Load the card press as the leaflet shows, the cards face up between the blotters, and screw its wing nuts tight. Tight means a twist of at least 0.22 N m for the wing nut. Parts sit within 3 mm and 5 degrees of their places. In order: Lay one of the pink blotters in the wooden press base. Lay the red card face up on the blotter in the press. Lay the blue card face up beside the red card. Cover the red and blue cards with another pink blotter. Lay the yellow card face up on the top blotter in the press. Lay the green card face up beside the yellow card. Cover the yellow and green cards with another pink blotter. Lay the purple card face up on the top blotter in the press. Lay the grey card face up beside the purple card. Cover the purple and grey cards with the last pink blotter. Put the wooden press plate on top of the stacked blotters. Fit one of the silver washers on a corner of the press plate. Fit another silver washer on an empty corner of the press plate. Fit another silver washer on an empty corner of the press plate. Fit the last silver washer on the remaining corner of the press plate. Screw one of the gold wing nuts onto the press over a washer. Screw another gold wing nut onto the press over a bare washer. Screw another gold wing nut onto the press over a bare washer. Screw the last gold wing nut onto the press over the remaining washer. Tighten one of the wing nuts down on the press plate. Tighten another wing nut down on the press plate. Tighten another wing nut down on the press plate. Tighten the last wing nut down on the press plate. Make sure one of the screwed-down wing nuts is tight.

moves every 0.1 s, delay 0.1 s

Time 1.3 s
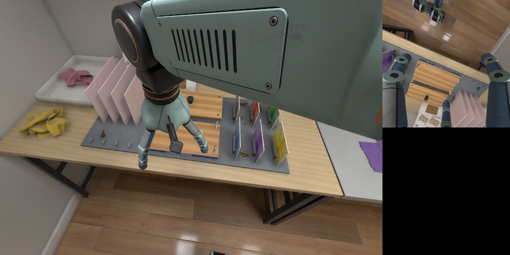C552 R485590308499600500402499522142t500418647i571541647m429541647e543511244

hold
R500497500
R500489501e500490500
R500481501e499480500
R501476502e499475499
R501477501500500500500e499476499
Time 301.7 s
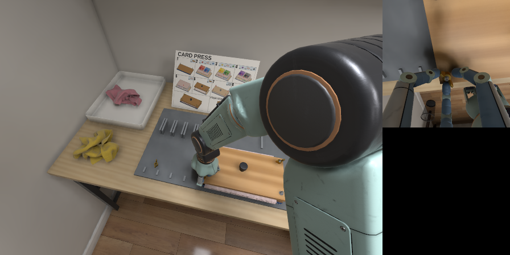C552 R509667320500600501565500424033t500474646i521512645m480512645e532530280

Rt500501501i507505502
Rt500504500m500500501
R501501499m504498500
R501498499i506504503m505497500
R500492500t500501500i505504503
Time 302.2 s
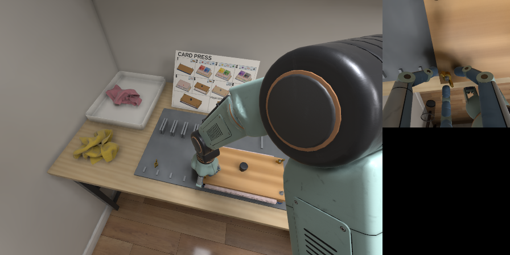C552 R510666320500600501565500424040t500473647i524513646m474515647e532530280

R496485502500496501500i502502502
R489481505500486501500i496498499
R481482508499475500500i494496499
R471490512499462499500
R463500515500453500500i497498499
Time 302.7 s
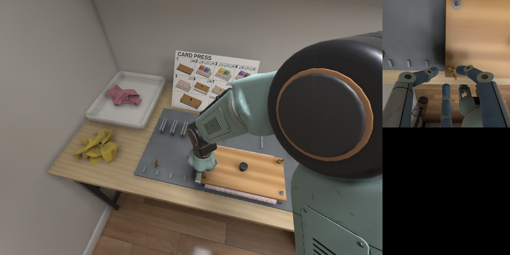C552 R505659322500600500579500438039t500474647i526515648m477513647e532527276

R460508516500449500500
R460512517500447500500
R460513517500446501500
R459513517499446501500
R459514517500447501500
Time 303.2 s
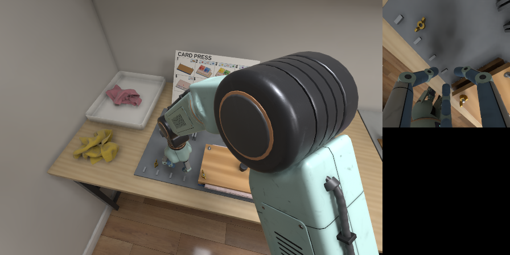C552 R484662330501600500596500528036t500474647i523513647m477513647e520537282

R461515516500451501500
R462517515500458501500
R467518514500469501500
R475516510501482500500
R485512506501492500500
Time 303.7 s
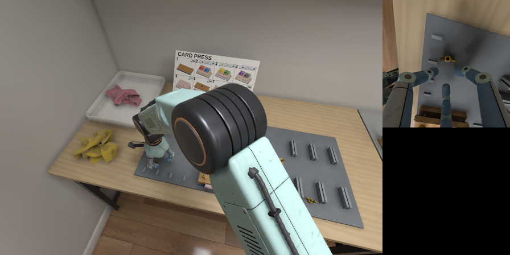C552 R462672339501600499541500591036t500474647i523513647m477513647e505555289

R494506503
R499502501
hold
hold
R499502498500501501500
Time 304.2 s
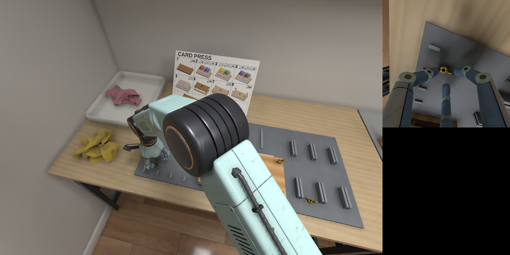C552 R459674340501600500537500593036t500474647i523513647m477513647e504557290

R499505496
R499509496500501501500
R499512497
R499511499
R500508500
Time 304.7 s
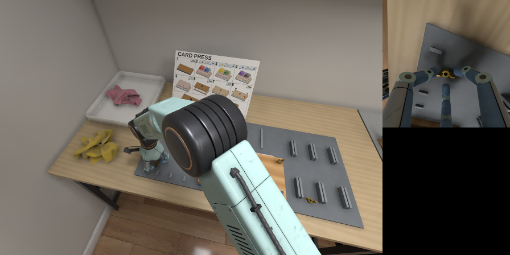C552 R459678338500600500539500592036t500474647i523513647m477513647e503559290

R500505500
hold
hold
Rt500505500i496497500m505497500
hold
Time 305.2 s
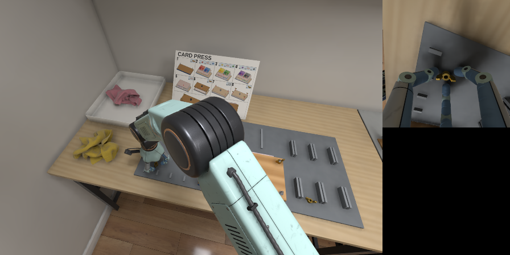C552 R458680338500600500539500592036t500474647i523513647m477513647e503559291

Rt500505500i496497500
Rt500505500i495498500m505497500
R500501500t500505500i495498500m505497500
Rt500505500i495498500
Rt500505500i495497500m505497500
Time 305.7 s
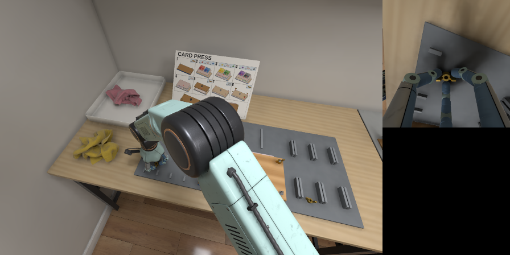C552 R458680338500600500539500592022t500482647i517510647m483509647e503559291

Rt500505500i496497500m505497500
Ri495497500m501500500
Rt500500499i495497499
Rt500503499i497499499m504498499
Rt500506497i494497496m509495496
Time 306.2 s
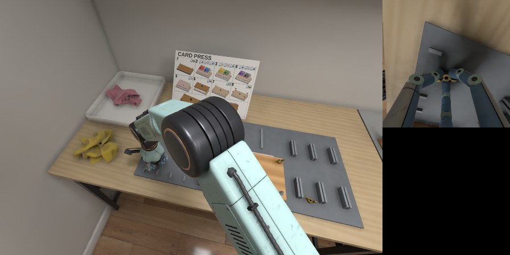C552 R458679338499600500539500592014t500485647i512507647m485508647e503559291

Rt500509496i492495495m512493494
Ri491495495
hold
Rt500507497m510494495
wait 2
R499497500
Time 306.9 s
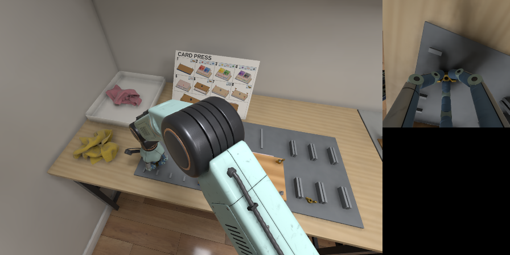C552 R459680338500600500539500592012t500487647i512506647m486508647e503559291

R500493500500499500500
R503486501500494500500
R507482501500487500500
R514482503500474500500
R519486505500462500500
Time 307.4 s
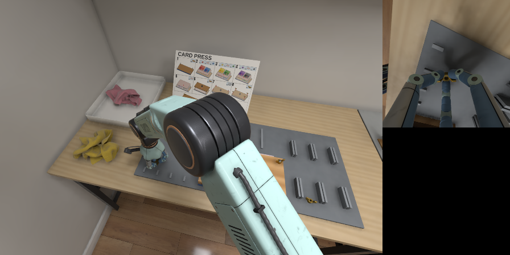C552 R461673339500600500524500597012t500487647i512506647m486508647e506554289

R523489506499454500500
R526491506499449500500
R527493506499447500500
R527492506500447500500
R528492506500446500500
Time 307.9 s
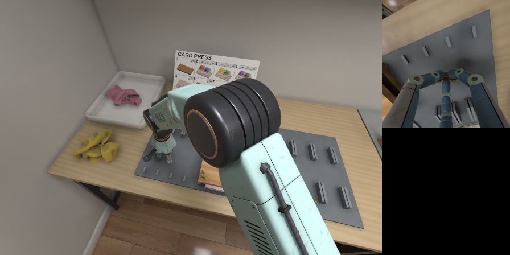C552 R474668342499600499438500579012t500487647i512506647m486508647e515548290

R527492506500446500500
R527493506500446499500
R527492507500446499500
R527492507500446500500
R527492506500447500500
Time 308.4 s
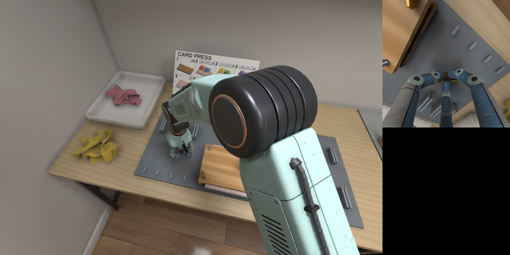C552 R489664346500600500401500490012t500487647i512506647m486508647e523543290

R527492506500447499500
R527492506500446499500
R527493506499446500500
R528493506499447500500
R529492507500453500500i491497495m510493495
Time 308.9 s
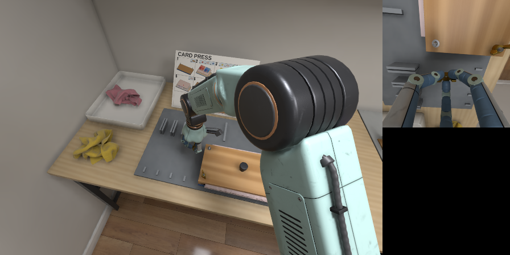C552 R504660349500600499455500411012t500487647i512506647m486508647e531540290

R530491507500462500500
R526492505500475499500
R519494504500486499500
R510497502500494500500
hold
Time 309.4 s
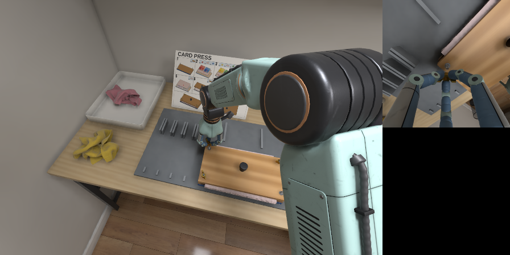C552 R517656352501600500505500400012t500487647i511507646m486507647e537537289

hold
hold
R500501500
R500503500
R500504500
